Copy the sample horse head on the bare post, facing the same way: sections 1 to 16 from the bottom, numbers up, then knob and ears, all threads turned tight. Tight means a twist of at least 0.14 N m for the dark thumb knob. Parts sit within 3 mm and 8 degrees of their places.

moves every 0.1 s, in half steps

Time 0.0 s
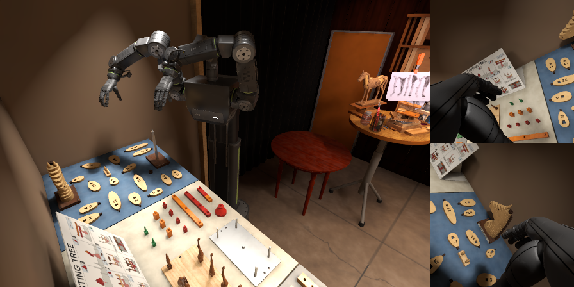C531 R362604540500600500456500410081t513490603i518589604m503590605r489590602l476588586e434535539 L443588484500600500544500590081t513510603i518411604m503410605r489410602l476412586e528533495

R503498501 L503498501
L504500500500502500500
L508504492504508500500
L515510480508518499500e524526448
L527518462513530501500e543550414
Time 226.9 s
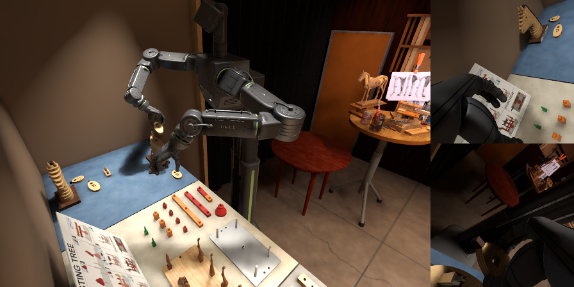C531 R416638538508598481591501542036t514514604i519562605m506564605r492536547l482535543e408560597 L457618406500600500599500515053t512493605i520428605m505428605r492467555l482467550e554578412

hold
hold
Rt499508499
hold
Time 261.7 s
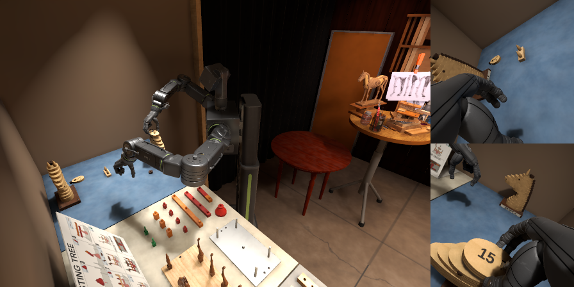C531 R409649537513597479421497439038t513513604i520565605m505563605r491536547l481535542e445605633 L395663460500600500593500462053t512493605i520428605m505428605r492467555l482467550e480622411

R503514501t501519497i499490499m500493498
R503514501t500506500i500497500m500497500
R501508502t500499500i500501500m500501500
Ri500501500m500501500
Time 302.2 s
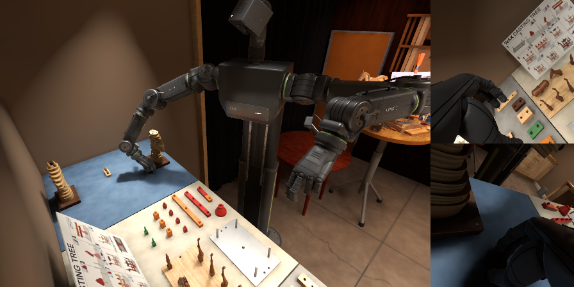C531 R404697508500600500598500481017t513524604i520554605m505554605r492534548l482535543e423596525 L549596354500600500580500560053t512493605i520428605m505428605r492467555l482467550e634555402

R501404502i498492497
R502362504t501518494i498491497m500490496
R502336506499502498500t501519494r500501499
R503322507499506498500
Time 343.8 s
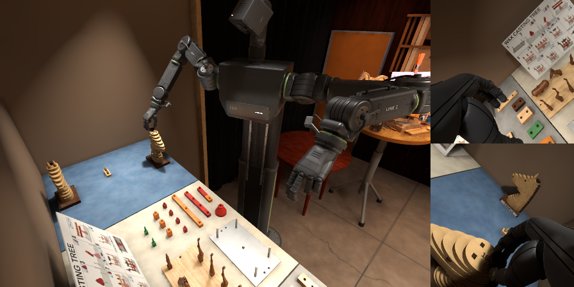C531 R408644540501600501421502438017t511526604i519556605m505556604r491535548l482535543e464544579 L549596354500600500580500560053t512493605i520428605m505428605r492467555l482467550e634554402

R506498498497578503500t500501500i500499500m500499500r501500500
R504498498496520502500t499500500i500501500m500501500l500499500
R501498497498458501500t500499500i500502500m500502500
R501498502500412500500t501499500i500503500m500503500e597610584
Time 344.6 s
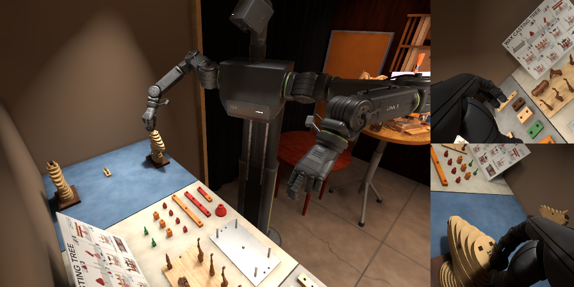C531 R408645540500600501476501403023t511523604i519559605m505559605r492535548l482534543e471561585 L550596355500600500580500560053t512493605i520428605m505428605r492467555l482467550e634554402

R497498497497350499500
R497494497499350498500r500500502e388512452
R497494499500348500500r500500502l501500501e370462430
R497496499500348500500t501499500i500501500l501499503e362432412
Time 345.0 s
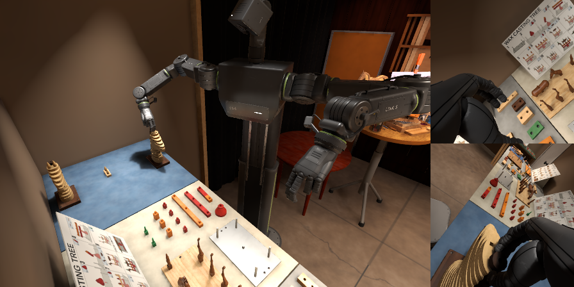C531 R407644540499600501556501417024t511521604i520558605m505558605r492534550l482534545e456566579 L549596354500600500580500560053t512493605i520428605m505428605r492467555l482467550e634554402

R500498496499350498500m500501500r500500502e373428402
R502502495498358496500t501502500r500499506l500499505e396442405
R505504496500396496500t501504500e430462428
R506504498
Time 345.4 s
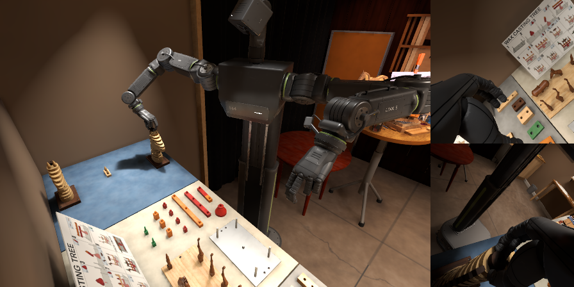C531 R407644539500600500597500475023t512523604i520559605m505559605r492533555l482532550e438556565 L549596354500600500580500560053t512493605i520428605m505428605r492467555l482467550e634554402

Rt500504500
R505498502500494500500t500499500
Rt500503499i500498500m500498500r500501499
R503498501t501508498i500495499m500496499r500500498l500500498
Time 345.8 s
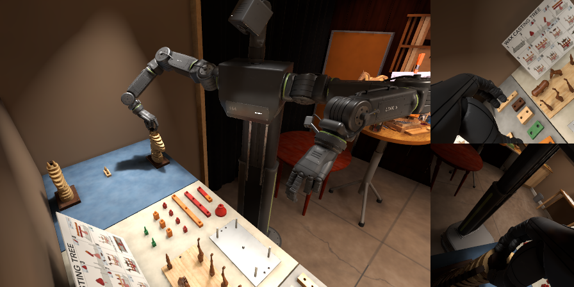C531 R407644539500600500598500481022t512523604i520558605m505558605r492534555l482532550e436555563 L549596354500600500580500560053t512493605i520428605m505428605r492467555l482467550e634555402

Rt502513496i499494498m500494498r500500497l501500498
hold
R504498500500522500500t502512497i499495499r500500498l501500498
R505498502500566500500t501511497r500500498
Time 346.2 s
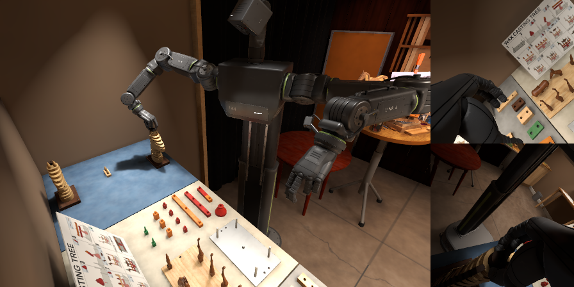C531 R407644539500600500597500475018t512525604i519556604m506556604r492533553l483533547e436555563 L549596354500600500580500560053t512493605i520428605m505428605r492467555l482467550e634555402

R505498502500608500500r500500498l500500498
R503498503501636502500r500500498l500500498
R503496503501646502500t502512497i500496499r500500498e579492566
R506496504500650500500r500500498l500500498e612516587
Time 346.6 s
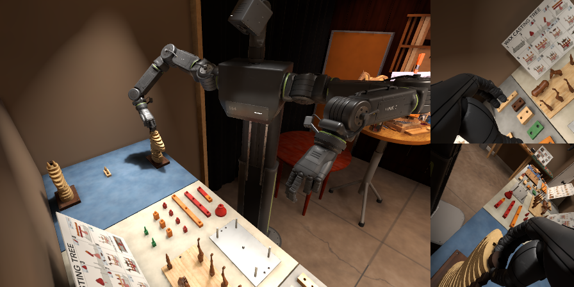C531 R407644539500600501557501418017t511526604i520556605m506556604r492533550l483533545e443552569 L549596354500600500580500560053t512493605i520428605m505428605r492467555l482467550e634555402

R505498502498652501500t503512497i500495499m499496500r500500498l500501498e634536594
R507500501496652502500
R506500499496652502500
R506498499498652501500i499494498m500495498r499501499l500501499e573456523
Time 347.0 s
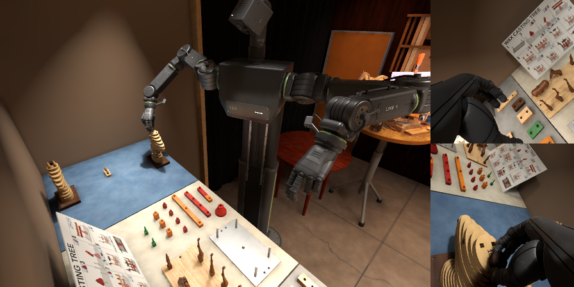C531 R407645540500600501476501403017t511526604i520556605m505556605r492533549l482534544e462554581 L549596354500600500580500560053t512493605i520428605m505428605r492467555l482467550e634554402

R506498499498652501500
R503496497499646503500
R505496496497630503500t503507498i499496499m500497499e423388422
R504498498499588503500t501502500i500499500m500499500
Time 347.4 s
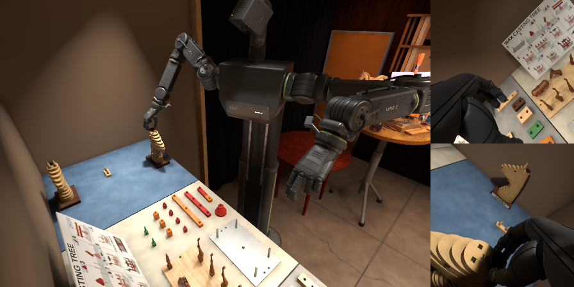C531 R408644539501600501414501448018t511526604i520556605m505556605r491534548l482534543e461540577 L549596354500600500580500560053t512493605i520428605m505428605r492467555l482467550e634554402

R504498498499534503500t500499500i500501500m500501500
R501498497498468501500i500502500m500502500
R501498502498416501500t501499500i500503500m500502500
R503500507500384500500t501500499i500502500m500502500e611654591
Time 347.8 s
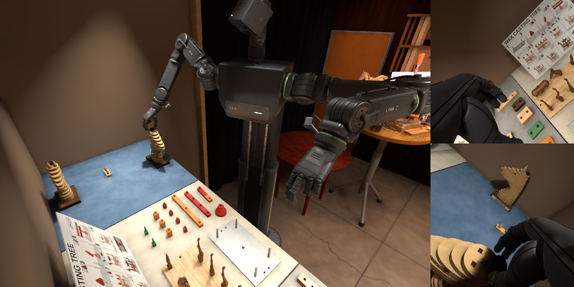C531 R407644538500600499424500435025t510521605i520559605m505558605r491534548l482534543e462540577 L549596354500600500580500560053t512493605i520428605m505428605r492467555l482467550e634554402

R505502511500368500500i500499500m500501500e576668565
R503502507500360500500t500502499e513642525
R498500501498356501500t501498500i500499500r500500501l500500501e461600495
R497500497498356501500m500499500
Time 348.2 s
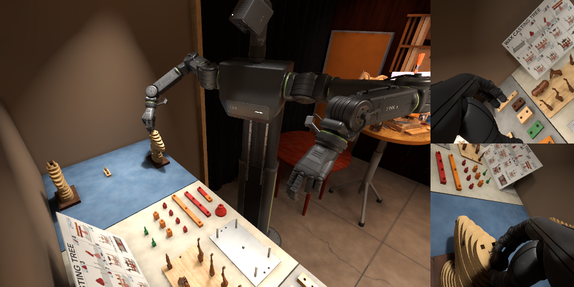C531 R408645540500600500491500400023t511522604i520558605m505559605r491534548l482534543e469564585 L549596354500600500580500560053t512493605i520428605m505428605r492467555l482467550e634554402

R497498497499356498500
R497496499499356498500r500500501l500500501e384490443 Le500500500
R497494499500356500500i500501500r500499504l501499503e375456428
R499496498500358500500t501499500r500499503l500500503e377436416
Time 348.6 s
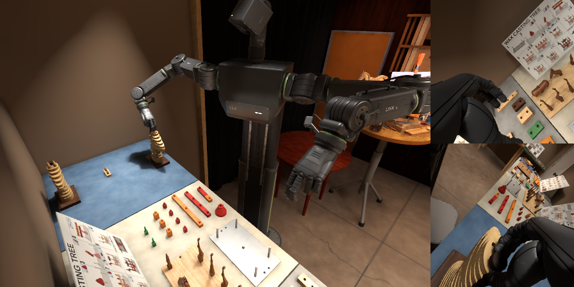C531 R407644540499600500565501424025t512521604i520558605m505558605r492533551l482534546e453566577 L549596354500600500580500560053t512493605i520428605m505428605r492467555l482467550e634554402

R500498496499366498500t501500501i500499501m501499501r500500506l501499505e390442412
R502502495501400497500t501503501i499497501m501500501l500499504e422456429
Ri500496500
Rt500505500i500494500m500501500
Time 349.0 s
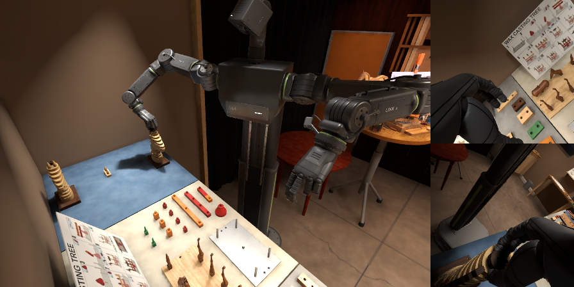C531 R407644539500600500594500467022t513523605i520557606m506558606r492534556l482533550e439557566 L549596354500600500580500560053t512493605i520428605m505428605r492467555l482467550e634554402

Rt500502499i500497499m500497499
Rt501507498i499496499m500495498r500500498l500500499
Rt501510497i499496498m500494498l501500498
Rr500500497
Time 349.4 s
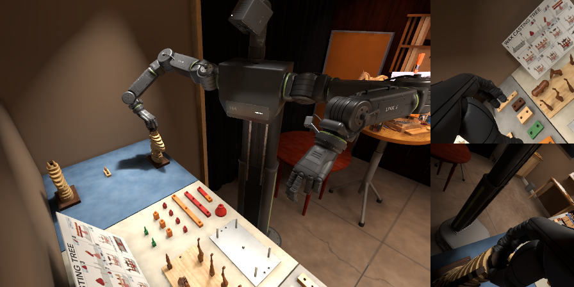C531 R407645539500600500595500468018t512524604i520555605m506555605r492534554l482533549e438557565 L549596354500600500580500560053t512493605i520428605m505428605r492467555l482467550e634554402

Rt502509498i499495499l501501498
R503498503500520500500t502511498i499493499m499495499r500500498l501500498
R503498503500562500500t502511497r500500498
R503498503498602501500t502512497i499492498r500500498l500500498
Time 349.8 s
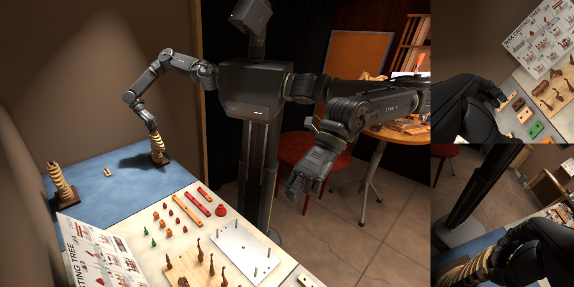C531 R407644539500600501588500452017t512525604i520555606m505554605r492534552l483533547e439557566 L549596354500600500580500560053t512493605i520428605m505428605r492467555l482467550e634554402

R504498505498630501500t503513496m500495498r500500498l500500498
R504498505498620501500t503515495i498492497m500494498r500500498e564484548
R504498505499582498500t503517494i498491497r500500498l500500498
Rt504517494i498490497m500493497r500501498
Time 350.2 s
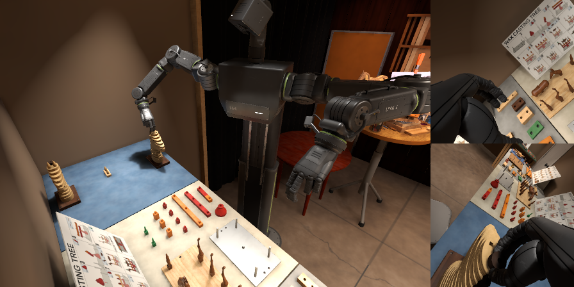C531 R407644539500600500546500411017t511525604i520555605m505554605r492533549l482533544e448554573 L549596354500600500580500560053t512493605i520428605m505428605r492467555l482467550e634554402

Rl500501499
Rr500501499l500501499
hold
Rt503514496i499491497m500494498r500501499l500501499
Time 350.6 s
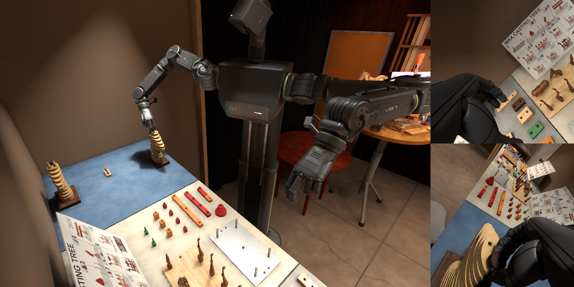C531 R407645539501600500543500410017t512525604i520555605m505554605r492534548l482534543e449554574 L549596354500600500580500560053t512493605i520428605m505428605r492467555l482467550e634554402

R505498502501510502500t503515495e516508513
R505498502501522502500t504518494i499489497m500492497
R505498502499530503500t504520493i498488497m500491497r499501499e538518527
R505498502498534501500t505523492i498487496m499490496e540516526
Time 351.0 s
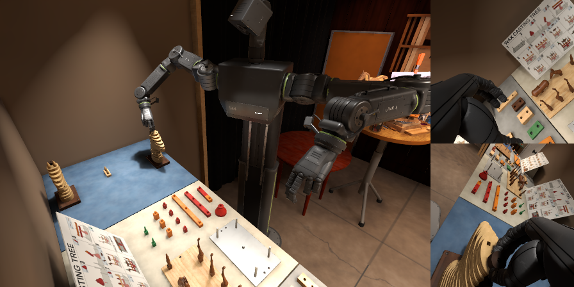C531 R407644539500600500533500406016t511525604i520554606m506554605r491536547l482535543e452555576 L549596354500600500580500560053t512493605i520428605m505428605r492467555l482467550e634555402

R505498502498536501500e542520527
R505498502500536500500e538516523
R505498502500536500500
R505498502500536500500
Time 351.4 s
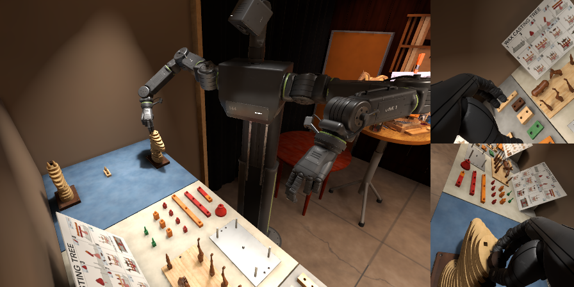C531 R407645539500600500514500401016t511526604i521554606m504554605r491536547l482535543e458558580 L549596354500600500580500560053t512493605i520428605m505428605r492467555l482467550e634555402

R505498502500536500500
R505498502500536500500
R505498502500536500500
R505498502500536500500
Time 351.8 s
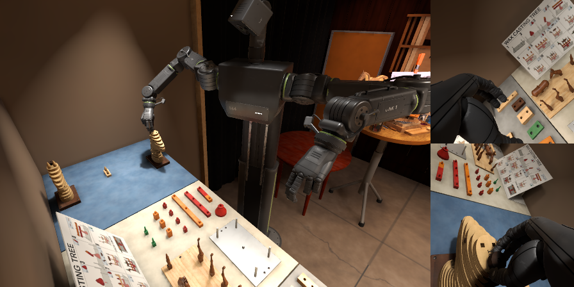C531 R407645539500600500494500400016t511526604i521554606m504554605r491536547l482535543e462557581 L549596354500600500580500560053t512493605i520428605m505428605r492467555l482467550e634555402

R507498501500536500500
R506498499500536500500t506521492
R504498500500536500500
R504498500500536500500
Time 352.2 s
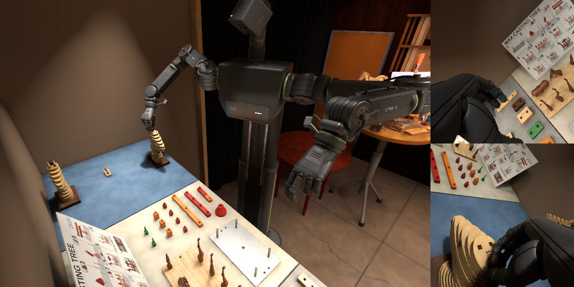C531 R407645539500600500474500404016t512525604i521554606m504554605r491536547l482535543e464555582 L549596354500600500580500560053t512493605i520428605m505428605r492467555l482467550e634555402

R507498501500536500500
R507498501500536500500
R507498501500536500500
R506498499500536500500e514486503
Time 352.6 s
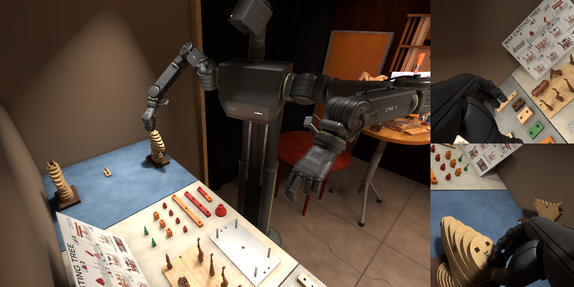C531 R407645539500600500455500411016t512525604i521554606m504554605r491536547l482535543e466552582 L549596354500600500580500560053t512493605i520428605m505428605r492467555l482467550e634555402

R506498499498534501500
R506498499498536501500
R506498499500536500500
R506500499500536500500
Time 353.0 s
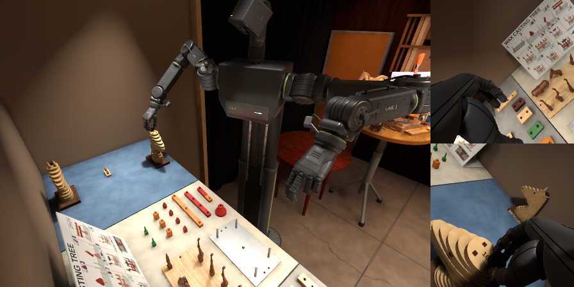C531 R407645540500600500438500421016t512526604i521555606m504554605r491536547l482535543e467549582 L549596354500600500580500560053t512493605i520428605m505428605r492467555l482467550e634555402

R506500499500536500500t506522492i497486495
R506498499500536500500
R506498499500536500500
R506500499500536500500
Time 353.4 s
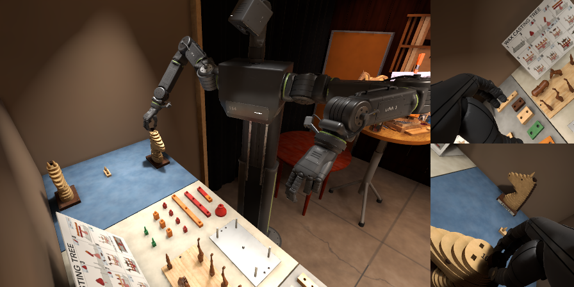C531 R408645539500600500424500435016t511526604i520555606m504554605r491536547l482535543e465544580 L549596354500600500580500560053t512493605i520428605m505428605r492467555l482467550e634555402

R506498499500536500500e465460469
R506498499500536500500
R504498500500534500500e451456456
R504498500500534500500
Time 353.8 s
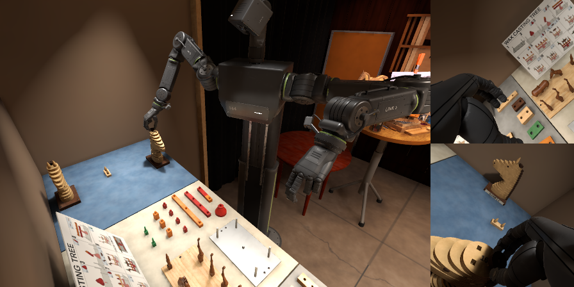C531 R408644539500600500413500451016t510526604i520554605m504555605r491536547l482535543e459538575 L549596354500600500580500560053t512493605i520428605m505428605r492467555l482467550e634554402

R504500500500526500500
hold
Rt510522492m500488495
hold
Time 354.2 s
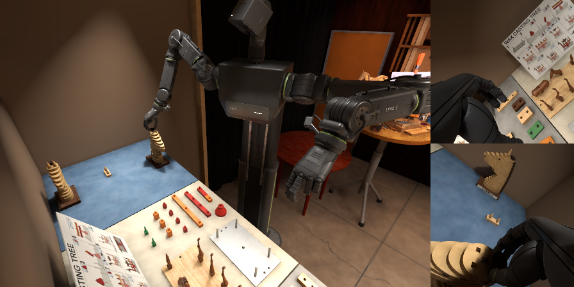C531 R408645539500600500409500459016t510526604i520554605m505555605r491536547l482535543e455535571 L549596354500600500580500560053t512493605i520428605m505428605r492467555l482467550e634554402

hold
hold
R503498501500500500500
Rt503521492
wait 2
Rt501514495i499492497m500492497
R503498503t500503499i500498499m500498499
Rt500499500i500501500m500501500
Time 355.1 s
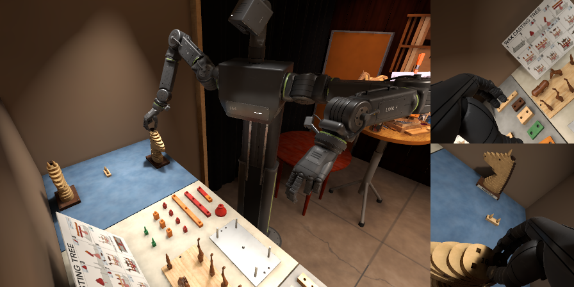C531 R408645539500600500409500459017t514525604i520554605m505555605r491536547l482535543e455535570 L549596354500600500580500560053t512493605i520428605m505428605r492467555l482467550e634554402

Rt501499500i500501500m500501500
R503500503t501498500i499502500m500502500
R503500503t500498500i499502500m500502500
Rt500496500i499504500m500504500
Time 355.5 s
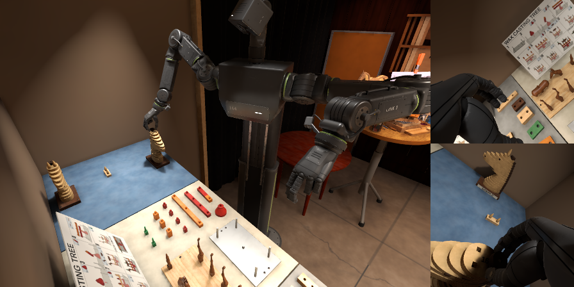C531 R408645539500600500409500459022t515523605i520557605m505559605r491536547l482535543e455535570 L549596354500600500580500560053t512493605i520428605m505428605r492467555l482467550e634554402

Rt500497500i500503500
Rm500501500
Rt499498500i501500500m500498500r500500501l500499502
Ri500499500m500498500r500498505l500498505e496494495
Rt498499500r500499504l500499504
